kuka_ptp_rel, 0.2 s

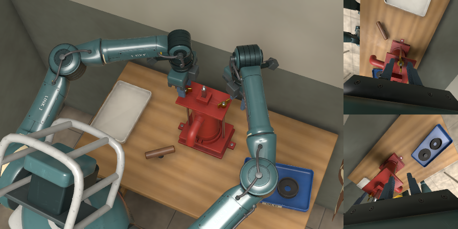R joints 103 18 -86 57 -79 102 60, 570 -113 297, -3 7 -100, -31 -95 -6, 34. L joints 110 13 -102 67 -69 91 155, 538 55 267, -1 0 -100, 97 23 -1, 34. Torso joints 248. Base. Camera -92 -484 1532, 36 35 -86, 58 -81 -9

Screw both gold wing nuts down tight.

R: PTP_REL {A1 -0.32, A2 0.44, A3 0.78, A4 0.53, A5 -0.93, A6 0.59, A7 -20.37}
L: PTP_REL {A1 -1.02, A2 0.20, A3 0.72, A4 0.46, A5 -1.18, A6 -0.02, A7 -9.95}
L: GRIP(10.0)
